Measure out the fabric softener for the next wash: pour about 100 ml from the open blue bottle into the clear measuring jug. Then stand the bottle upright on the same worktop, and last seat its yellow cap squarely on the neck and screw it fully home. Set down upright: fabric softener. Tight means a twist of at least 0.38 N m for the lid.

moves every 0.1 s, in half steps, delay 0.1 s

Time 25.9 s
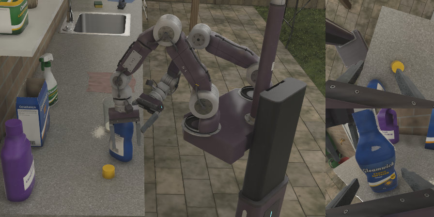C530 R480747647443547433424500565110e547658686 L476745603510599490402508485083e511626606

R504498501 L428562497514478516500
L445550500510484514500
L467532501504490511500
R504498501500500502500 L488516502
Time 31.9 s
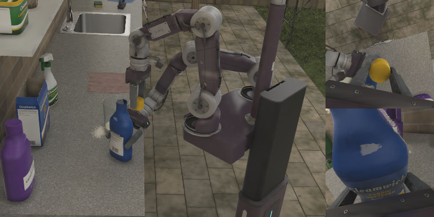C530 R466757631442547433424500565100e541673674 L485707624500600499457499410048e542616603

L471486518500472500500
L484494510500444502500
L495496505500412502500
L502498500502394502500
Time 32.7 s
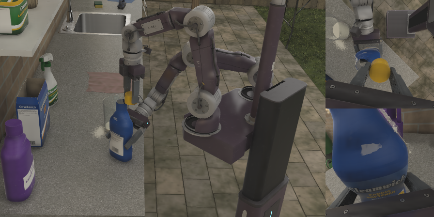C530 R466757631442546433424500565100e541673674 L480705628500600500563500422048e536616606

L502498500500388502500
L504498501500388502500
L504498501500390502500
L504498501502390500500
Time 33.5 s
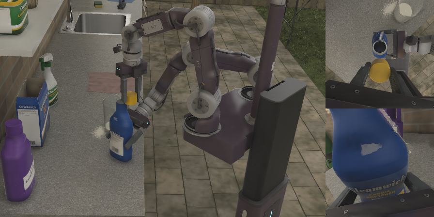C530 R466757631442547433424500565100e541673674 L480705628500600500576500565048e536616606

L504498499500474500500
hold
L502498500
hold
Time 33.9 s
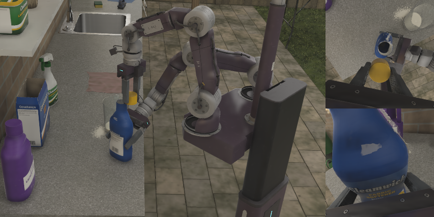C530 R466757631442547433424500565100e541673674 L480705627500600500562500579048e536616606

L497500506
L488502514
L476504525500498502500
L468506534
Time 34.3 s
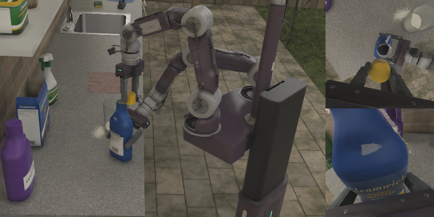C530 R466757631442547433424500565100e541673674 L478705629500600500562500579048e535617606

L468510534
L474512526
L485508516
L495502507
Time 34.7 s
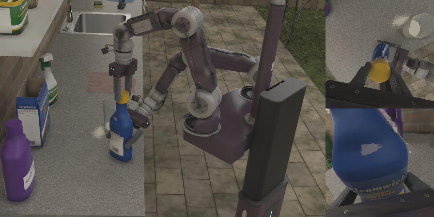C530 R466757631442547433424500565100e541673674 L471708635500600500561500579048e527619610

hold
hold
hold
hold
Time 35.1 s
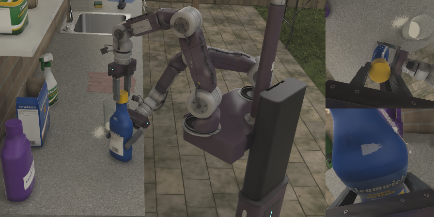C530 R466757631442547433424500565100e541673674 L470708636499600500561500579048e526619611

hold
L506498499
hold
hold
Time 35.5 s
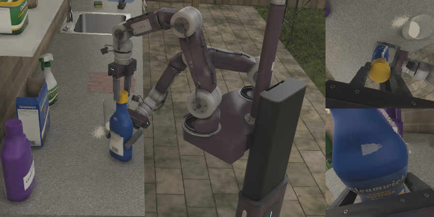C530 R466757631442547433424500565100e541673674 L471708636499600500561500579048e526619611

hold
L502500500
L502502500
L502504500
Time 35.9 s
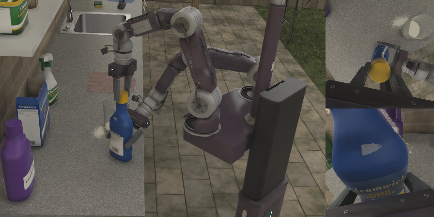C530 R466757631442547433424500565100e541673674 L471708636499600500561500579048e526619611

L502504500
L504504501
L504506501
L504506501
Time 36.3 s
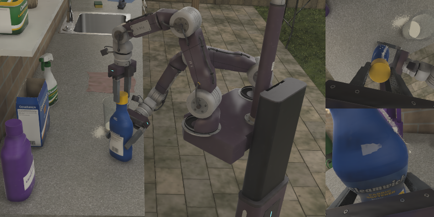C530 R466757631442547433424500565100e541673674 L471710636499600500561500579048e526619611

L502504498
L504502499
hold
L504498501
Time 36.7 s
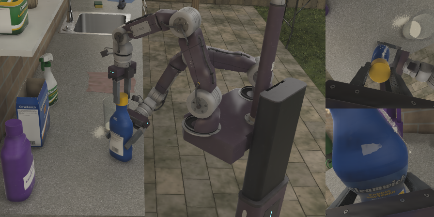C530 R466757631442547433424500565100e541673674 L471711636499600500561500579048e525620611

hold
hold
L502514500
L502528500
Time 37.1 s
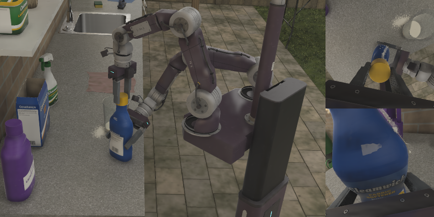C530 R466757631442547433424500565100e541673674 L471711636499600500561500579048e525620611

L504532501
L504526499500500500500
L504514499
hold
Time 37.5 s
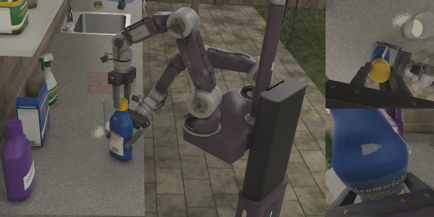C530 R466758631442547433424500565100e541673674 L471717636500600500561500579048e523620612

hold
L502508498498524500500
L502508498498552500500
L502506498500580500500
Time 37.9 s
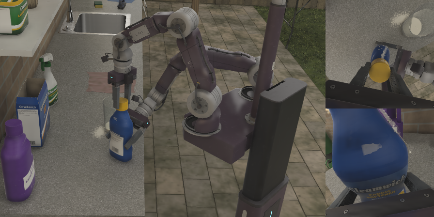C530 R466758631442547433424500565100e541673674 L471717636500600500570500572048e523621612

L502506498500598500500
L502506498498606500500
L502506498498608500500
L502506498500608500500
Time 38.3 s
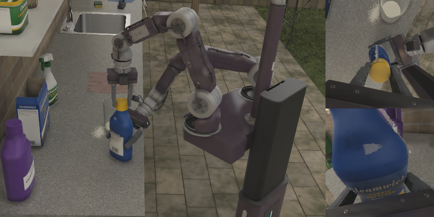C530 R466758631442547433424500565100e541673674 L471717636500600500599500512048e523621612

L502506498500608500500
L504506499498608502500
L504506499498608502500
L502506498498610500500
